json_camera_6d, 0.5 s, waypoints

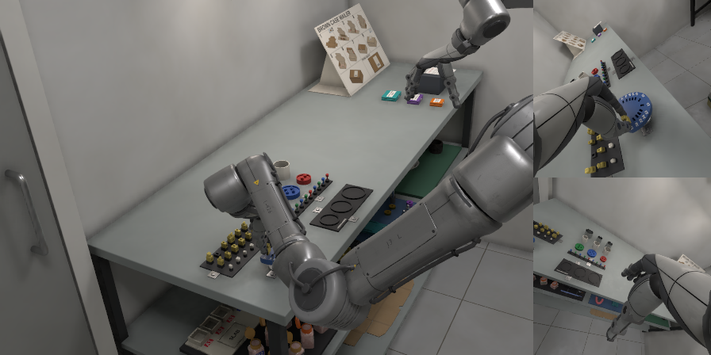R 399 -189 1387, 8 87 48, -72 -29 64, 104, tips 9 -10 133, 25 112 135, 7 113 135, -11 113 131. L 0 156 1321, 7 88 48, -47 45 -76, 2, tips 16 -37 134, 17 -63 135, 7 -48 70, -11 -45 62. Base. Camera 843, -8 -87 -48
{"right": {"position": [0.399, -0.189, 1.387], "rotation": [-0.694, 0.395, -0.602, -0.716, -0.286, 0.637], "gripper": 0.104, "thumb": [0.009, -0.010, 0.133], "index": [0.025, 0.112, 0.135], "middle": [0.007, 0.113, 0.135], "ring": [-0.011, 0.113, 0.131]}, "left": {"position": [0.000, 0.156, 1.321], "rotation": [0.877, 0.170, -0.450, -0.475, 0.451, -0.756], "gripper": 0.002, "thumb": [0.016, -0.037, 0.134], "index": [0.017, -0.063, 0.135], "middle": [0.007, -0.048, 0.070], "ring": [-0.011, -0.045, 0.062]}, "base": [0.000, 0.000, 0.000]}

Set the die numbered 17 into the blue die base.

{"right": {"position": [0.400, -0.189, 1.387], "rotation": [-0.694, 0.395, -0.602, -0.716, -0.287, 0.637], "gripper": 0.104, "thumb": [0.009, -0.010, 0.133], "index": [0.025, 0.112, 0.135], "middle": [0.007, 0.113, 0.135], "ring": [-0.011, 0.113, 0.131]}, "left": {"position": [0.001, 0.163, 1.325], "rotation": [0.871, 0.177, -0.459, -0.485, 0.457, -0.745], "gripper": 0.000, "thumb": [0.017, -0.044, 0.132], "index": [0.018, -0.056, 0.133], "middle": [0.007, -0.048, 0.070], "ring": [-0.011, -0.045, 0.062]}, "base": [0.000, 0.000, 0.000]}
